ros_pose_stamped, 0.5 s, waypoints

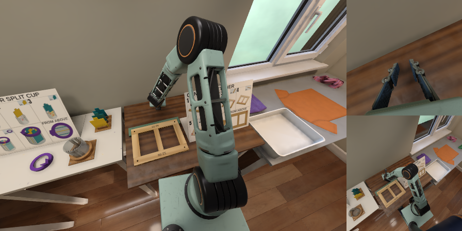R 619 128 33, 65 -4 -76, -6 -100 0, 35. Base. Camera -4 123 642, 63 -10 -77, -16 -99 0
pose: {position: {x: 0.6188, y: 0.1276, z: 0.0334}, orientation: {x: 0.938, y: -0.030, z: 0.344, w: 0.010}}
gripper: {position: 0.0347}
base: {forward: 0.0000, left: 0.0000, turn_left: 0.000}

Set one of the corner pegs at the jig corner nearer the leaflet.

pose: {position: {x: 0.6128, y: -0.0201, z: 0.0493}, orientation: {x: 0.881, y: -0.303, z: 0.344, w: 0.121}}
base: {forward: -0.0001, left: -0.0001, turn_left: 0.000}
